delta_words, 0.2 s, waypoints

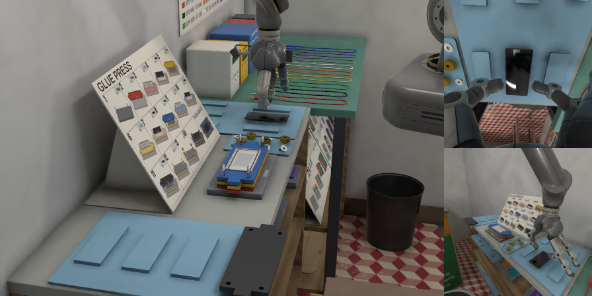R 119 563 1624, 0 100 -2, 24 2 97, 50, tips 0 -38 160, 30 124 157, 0 35 162, -30 125 157. Base. Camera 616, 0 39 92, 100 1 0

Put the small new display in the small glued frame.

R near 1 tipaway 0 open 1t500500500i500500500m500500500r500500500 B500500500
